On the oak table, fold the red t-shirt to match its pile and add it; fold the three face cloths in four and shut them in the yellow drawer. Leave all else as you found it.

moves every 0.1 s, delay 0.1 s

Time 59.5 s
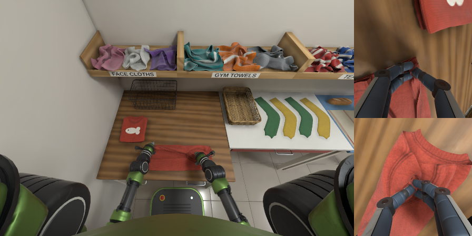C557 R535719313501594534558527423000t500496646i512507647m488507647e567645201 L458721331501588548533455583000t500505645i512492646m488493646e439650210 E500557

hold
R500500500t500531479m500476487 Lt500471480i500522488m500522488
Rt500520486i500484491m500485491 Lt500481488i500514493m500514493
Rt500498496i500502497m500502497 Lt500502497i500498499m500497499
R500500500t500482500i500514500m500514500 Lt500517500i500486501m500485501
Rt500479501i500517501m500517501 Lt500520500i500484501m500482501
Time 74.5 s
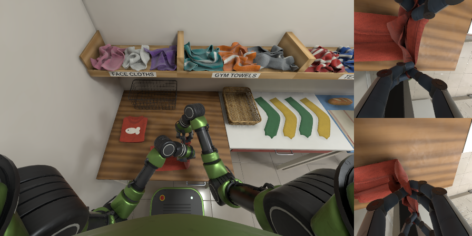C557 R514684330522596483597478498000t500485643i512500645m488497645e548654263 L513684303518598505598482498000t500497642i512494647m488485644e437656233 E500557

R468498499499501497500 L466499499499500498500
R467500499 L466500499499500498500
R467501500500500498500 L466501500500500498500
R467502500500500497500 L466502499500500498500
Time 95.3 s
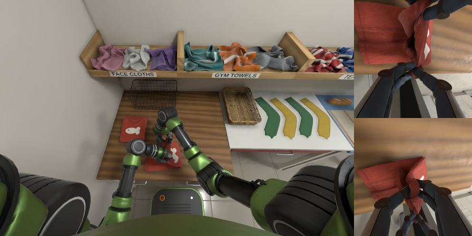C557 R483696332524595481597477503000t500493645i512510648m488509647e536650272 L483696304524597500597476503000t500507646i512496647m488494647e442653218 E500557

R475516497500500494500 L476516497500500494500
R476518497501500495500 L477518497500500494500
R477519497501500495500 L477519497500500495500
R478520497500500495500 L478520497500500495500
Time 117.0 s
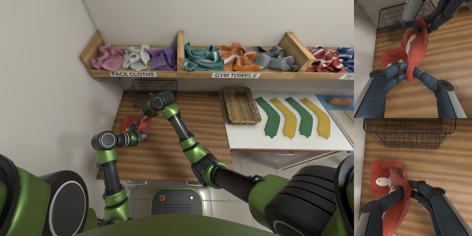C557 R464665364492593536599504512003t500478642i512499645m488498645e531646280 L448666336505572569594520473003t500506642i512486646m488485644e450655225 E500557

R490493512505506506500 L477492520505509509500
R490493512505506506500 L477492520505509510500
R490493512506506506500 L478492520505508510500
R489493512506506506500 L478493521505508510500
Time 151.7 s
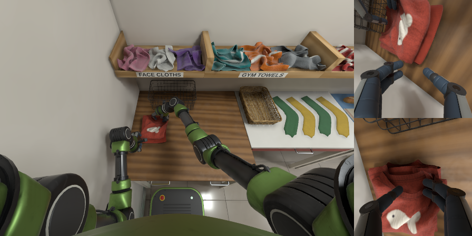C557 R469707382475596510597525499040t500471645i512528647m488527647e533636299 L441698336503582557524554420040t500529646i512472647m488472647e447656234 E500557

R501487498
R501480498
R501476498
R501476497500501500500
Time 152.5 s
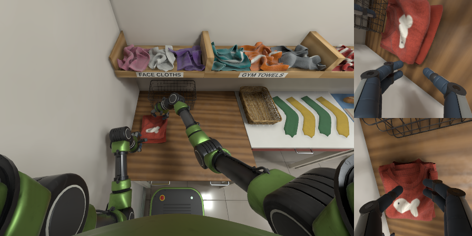C557 R470696380477597510597523498040t500471645i512528647m488528647e534639295 L441698336503582556524554420040t500529646i512472647m488472647e447656234 E500557

R517490487
R522491485501503498500
R525492483
R529493481501503498500
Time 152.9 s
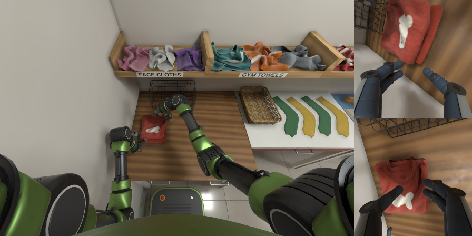C557 R476693376479597512598522495040t500471645i512528647m488528647e538644289 L441698336503582556524554420040t500529646i512472647m488472647e447656234 E500557

R533494479500503498500
R537495477500503497500
R539496475
R539497475501502498500
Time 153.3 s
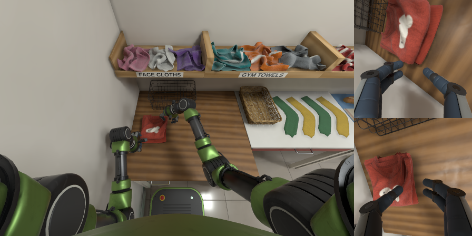C557 R488691369482597514598519492040t500471645i512528647m488528647e543649280 L441698336503582557524554420040t500529646i512472647m488472647e447656234 E500557

R537498476501502498500
R532499480
R525499485500501499500
R514500490
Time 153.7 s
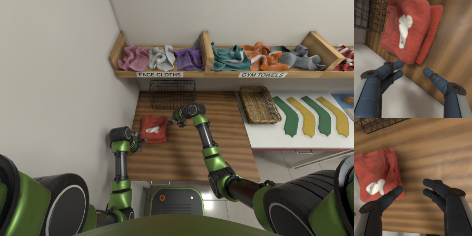C558 R499690360484598515598517491040t500471645i512528647m488528647e548652268 L440697334503582557525554420040t500529646i512472647m488472647e446655232 E500557

R507500495
hold
hold
hold
hold
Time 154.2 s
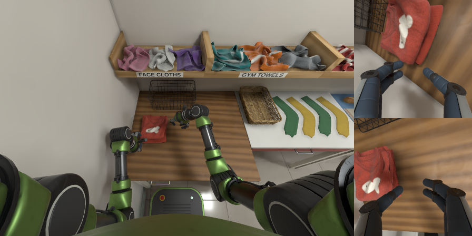C557 R503690359485598515598517489040t500471645i512528647m488528647e550654267 L441698336503582557524554420040t500529646i512472647m488472647e447656234 E500557

hold
R499500500
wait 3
R495499499500500499500t500496500i500504500m500505500 L500498497501500500500
R489499498t500488500i500512500m500513500 L500497494
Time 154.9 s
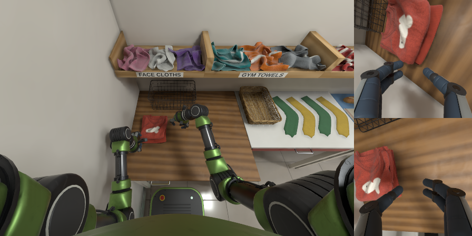C557 R503691360485598515598517489040t500471645i512528647m488528647e550654267 L441698336503582556524554420040t500529646i512472647m488472647e447656234 E500557

R481499497500499498500t500485500i500515500m500516500 L500495490502500500500
R476500497500499498500 L500494488503500500500
R471500496500499497500t500493500 L500493486504500500500
R468500496499498497500 L500493485504500500500
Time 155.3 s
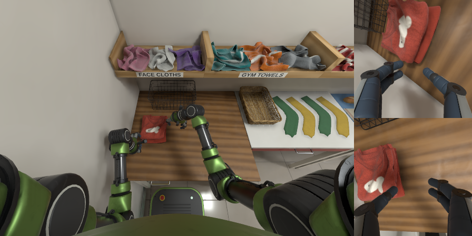C557 R497691359487598515598515490066t500458645i512541647m488541647e548653268 L441697333503581558524556421040t500529646i512472647m488472647e447655230 E500557

R467501495499498497500 L500493486505500500500
R467501496500498497500 L500494487505500500500
R468502495500498497500 L501495489505500500500
R468502495500498497500 L501495491504500500500
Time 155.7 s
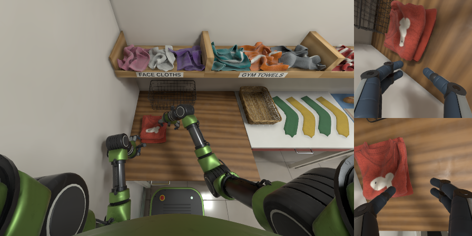C558 R485691356490599513599511493072t500455646i512543647m488544647e543651270 L440694327503578563525560424040t500529646i512472647m488472647e449653221 E500557

R469503495499498498500 L501496492504500500500
R470503496499498497500 L500497494504500500500
R470505495499498497500 L500498495504500500500
R470507495499499497500
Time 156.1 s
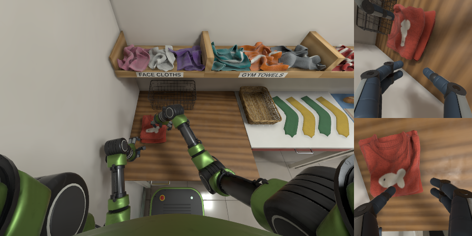C558 R474692355494599512600507495072t500455646i512543647m488544647e538649273 L440692324503575566525564427040t500529646i512472647m488472647e450652216 E500557

R469512494499499497500 L501500498
R471516494499499497500 L501500499501500500500
R478521495499499497500
R487523496
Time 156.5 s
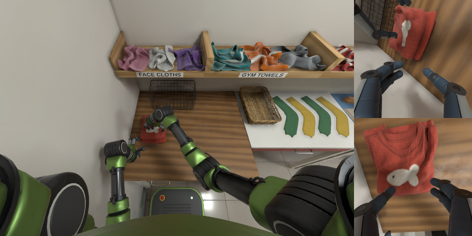C558 R463696353498599511600503497072t500455646i512543647m488544647e532647277 L440692324503573568525566429040t500529646i512472647m488472647e451651214 E500557

R494525496500499499500
R499525497
R501522498
R501517498500500500500
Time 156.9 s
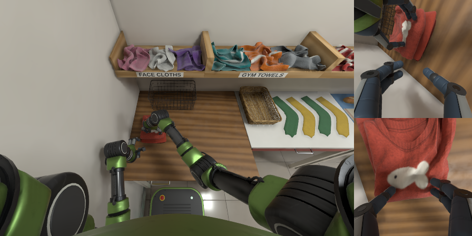C558 R459705352500599510600500498072t500455646i512543647m488544647e530646278 L440692324503573568525566429040t500529646i512472647m488472647e451651214 E500557

R501510499
hold
hold
Rm500499500
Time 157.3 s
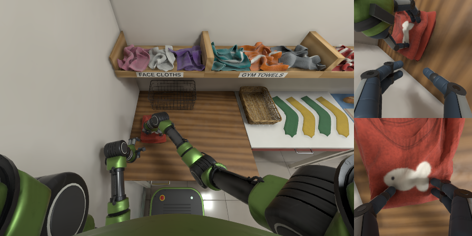C557 R459709352500599510600500498073t500455646i512544647m488545647e529645278 L440692324503573568525566429040t500529646i512472647m488472647e451651214 E500557

hold
Rm500498500
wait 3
Rm500498500
hold
hold
R500500499m500498500 L500498499
R500495499e500494499 L500493499e500494501
R500486499m500497501e501486499 L501485499e500485501
R501477499e501478499 L501475500e500478501
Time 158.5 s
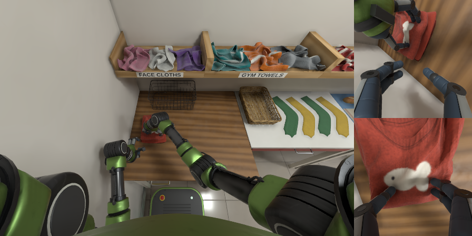C558 R459708352500600510600500498072t500455646i512544647m488544646e529645278 L440691324503573568525566429040t500529646i512472647m488472647e451651214 E500557

R501469498e501475499 L501469499e499475502
R501469498m500501500e501475499 L501468499e500475502
R501472499e500475500 L501472499e500475501
R501473499e500475501 L501474499e500475501
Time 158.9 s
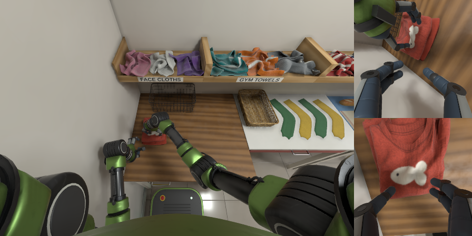C557 R463707356500599510600500498071t500455646i512544647m488542647e533646282 L444690328503573568525566429040t500529646i512472647m488472647e454652218 E500557

R501475500e500474501 L501476499e500475501
R500475499e500474501 L500476499e500475501
R501479499e499474501 L500479499e500475500
R501485499e499479501 L501485499e500480500
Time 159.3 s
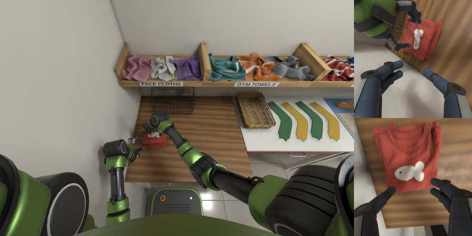C557 R462708352500600510600500497072t500455646i512544647m488543647e532647277 L442691324503573568524566429040t500529646i512472647m488472647e452652215 E500557

L501493499
hold
hold
hold
R501498499t500501500i500499500m500499500
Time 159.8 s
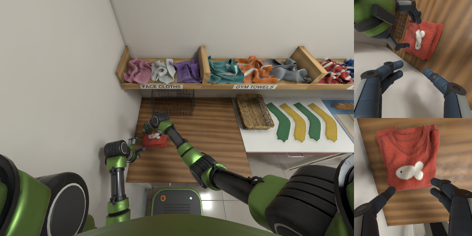C556 R459707354500600510600500497072t500455646i512544647m488543647e529643279 L440690326503573568525566429040t500529646i512472647m488472647e450649216 E500557

R504493499502500500500t500509500i500491500m500491500
R509486499504500500500t500512500i500488500m500488500
R515477500506500500500t500512500i500488500m500488500
R520469500508500500500t500504499i500496499m500497499
